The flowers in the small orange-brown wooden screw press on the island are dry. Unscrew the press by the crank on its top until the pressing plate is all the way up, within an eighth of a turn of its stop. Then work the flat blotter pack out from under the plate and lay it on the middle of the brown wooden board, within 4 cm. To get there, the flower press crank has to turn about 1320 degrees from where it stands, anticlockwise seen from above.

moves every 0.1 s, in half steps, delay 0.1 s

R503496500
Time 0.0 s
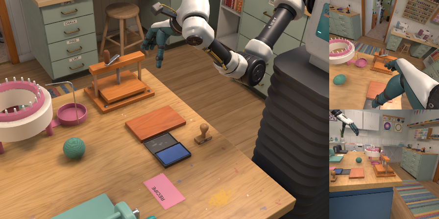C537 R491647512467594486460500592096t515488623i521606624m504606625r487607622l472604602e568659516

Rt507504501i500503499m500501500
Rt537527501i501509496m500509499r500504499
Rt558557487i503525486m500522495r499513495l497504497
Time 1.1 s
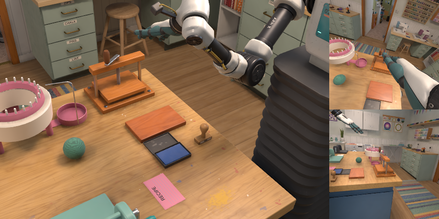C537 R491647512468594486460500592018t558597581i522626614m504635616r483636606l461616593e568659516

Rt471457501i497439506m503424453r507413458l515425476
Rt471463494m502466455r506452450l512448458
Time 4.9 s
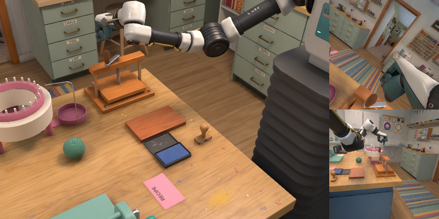C537 R442666569471594518435467569000t521544581i517548625m506543574r490540567l478539560e546658561

R515536484
R529524472
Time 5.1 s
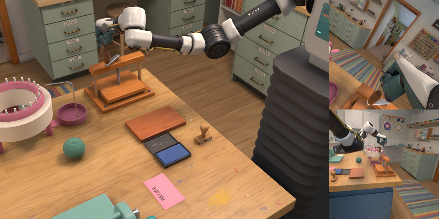C537 R442671569470594517436467569000t521544581i517548625m506543574r490540567l478539560e547660561

R546512462
R573502462
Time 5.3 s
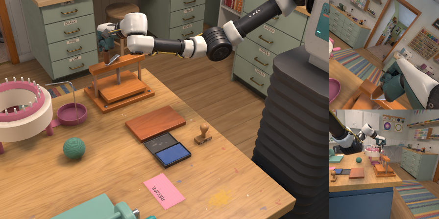C537 R445675565470594517435467569000t521544581i517548625m506543574r490540567l478539560e551664559

R599500471
R610498503
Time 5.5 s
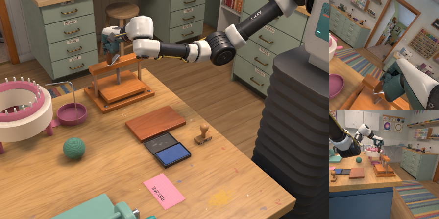C537 R453675561470594517436467569000t521544581i517551625m506543574r490540567l478539560e556670560

R608498536
R587496570
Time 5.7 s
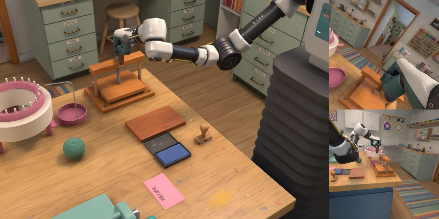C537 R462675561470594517436467569000t521544581i517551626m506543574r490540567l478539560e560673563

R562496594i501496499
R527496608i501497499
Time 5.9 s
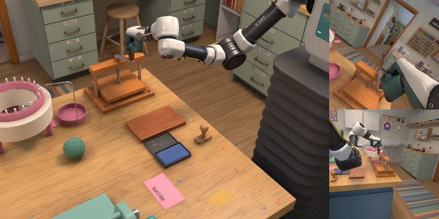C537 R472675570469594517436467569000t521544581i517548625m506543574r490540567l478539560e567677581

R494496608
R457494598
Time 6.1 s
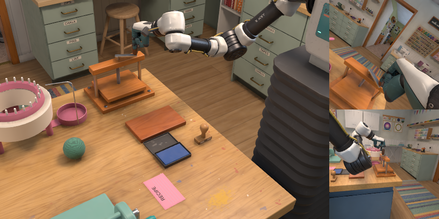C537 R474675581470594517435467569000t521544581i518545623m506543574r490540567l478539560e568672596

R427494578i499501500
R405496547i499502501
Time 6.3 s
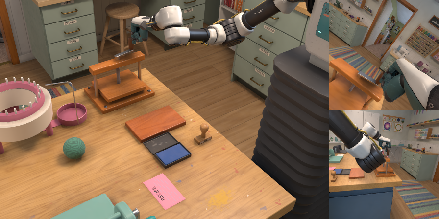C537 R469675591470594517435467569000t521544581i518543623m506543574r490540567l478539560e565666602

R392496517
R392496477i499505502
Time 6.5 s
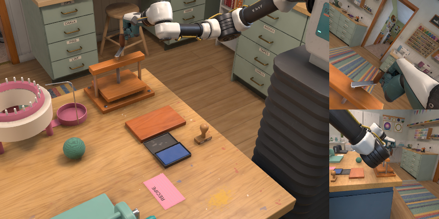C537 R461675595470594517435467569000t521544581i518542622m506543574r490540567l478539560e562665600

R405496444i499506502
R426496412
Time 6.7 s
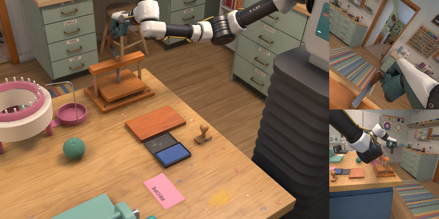C537 R448675593471594517435468569000t521544581i518545624m506543574r490540567l478539560e551662581

R455496394i499505501
R493494385i499504501
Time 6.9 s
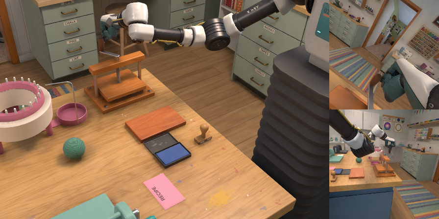C537 R441675584471594517435468569000t521544581i517548624m506543574r490540567l478539560e547660569

R528494389i499504501
R564496408
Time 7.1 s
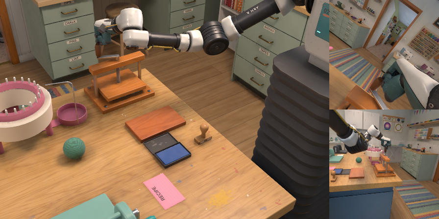C537 R440675573471594517435467569000t521544581i517549625m506543574r490540567l478539560e548661562

R590498430
R606498465
